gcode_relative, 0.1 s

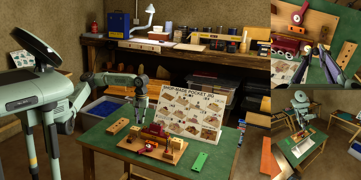R 643 -168 975, 0 1 -100, -51 86 1, 19. Base. Camera -328 -1102 1691, 66 66 -36, 72 -70 2

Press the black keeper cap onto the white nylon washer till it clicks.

G91 G1 X-9.3 Y-22.1 Z-0.6 A0.0 B0.1 C0.1 S0.3
